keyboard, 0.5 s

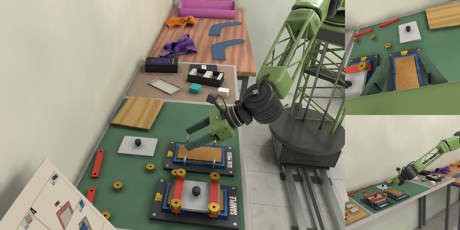R 51 573 702, -82 57 6, 7 0 100, 67. Base. Camera 1470, 0 57 82, 100 0 0

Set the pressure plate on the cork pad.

> a109 f11 w28 q17 x35
